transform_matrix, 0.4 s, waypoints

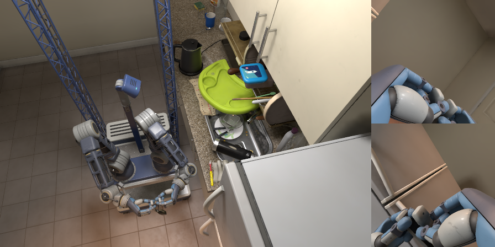R 585 52 1068, -3 100 -5, 99 3 14, 0, tips 14 28 104, 13 49 105, 5 30 86, -8 31 90. L 581 76 1087, 15 -98 11, -98 -17 -14, 0, tips 15 -32 103, 14 -47 103, 5 -30 73, -8 -29 78. Camera 938 139 2238, -53 11 -84, 22 98 -1
right matrix: -0.137 0.990 -0.026 0.585 0.045 0.032 0.998 0.052 0.990 0.136 -0.049 1.068; gripper: 0.000; thumb: 0.014 0.028 0.104; index: 0.013 0.049 0.105; middle: 0.005 0.030 0.086; ring: -0.008 0.031 0.090
left matrix: -0.158 -0.976 0.152 0.581 0.086 -0.167 -0.982 0.076 0.984 -0.142 0.110 1.087; gripper: 0.000; thumb: 0.015 -0.032 0.103; index: 0.014 -0.047 0.103; middle: 0.005 -0.030 0.073; ring: -0.008 -0.029 0.078

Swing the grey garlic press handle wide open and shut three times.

right matrix: -0.129 0.991 -0.040 0.586 -0.055 0.033 0.998 0.027 0.990 0.131 0.050 1.064; thumb: 0.018 0.065 0.082; index: 0.021 0.012 0.079; ring: -0.009 0.036 0.093
left matrix: -0.163 -0.977 0.137 0.580 0.193 -0.168 -0.967 0.095 0.968 -0.131 0.216 1.095; thumb: 0.019 -0.067 0.080; index: 0.022 -0.014 0.080; middle: 0.005 -0.034 0.083; ring: -0.009 -0.034 0.087
